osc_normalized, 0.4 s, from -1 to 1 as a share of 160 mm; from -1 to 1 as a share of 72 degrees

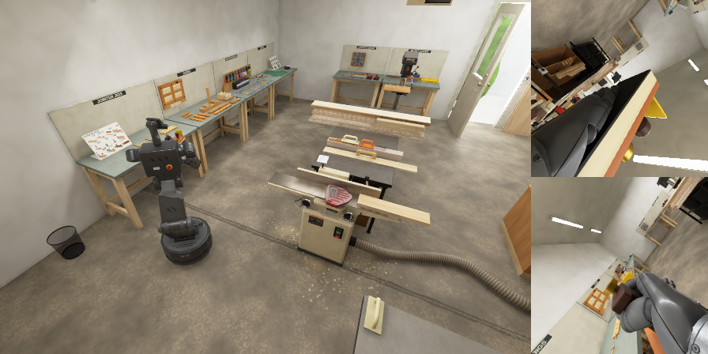R 495 32 1162, 88 44 16, 44 -90 7, 0, tips 17 48 116, 21 53 124, 5 35 119, -12 42 119, -28 55 109. L 581 -48 1098, 19 -42 89, -36 81 47, 28, tips 52 -105 74, 27 -143 97, 4 -153 102, -18 -145 98, -40 -122 85. Base. Camera -1885 -511 2289, 79 -16 -59, -20 -98 -1

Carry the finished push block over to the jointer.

[-0.001, -0.002, 0.000, 0.000, 0.000, 0.000, 1.00, 0.000, 0.000, 0.000, 0.000, 0.000, 0.000, -0.002, 0.006, 0.006, 0.000, 0.000, 0.000, 0.000, 0.000, 0.000, 0.000, -0.002, 0.000, 0.000, 0.000, 0.000, 0.40, 0.000, 0.000, 0.000, 0.000, 0.000, 0.000, 0.000, 0.000, 0.000, 0.000, 0.000, 0.000, 0.000, 0.000, 0.000, -0.016, -0.061, -0.006]
